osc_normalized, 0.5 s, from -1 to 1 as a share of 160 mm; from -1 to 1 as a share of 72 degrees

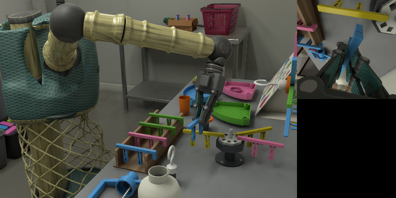R 624 -709 162, -31 -42 -85, 81 -58 -1, 10. Camera 466 -1692 615, -1 93 -36, 100 -1 -5

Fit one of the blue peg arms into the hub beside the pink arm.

[0.465, -0.265, -0.001, -0.002, 0.004, 0.546, 1.00]
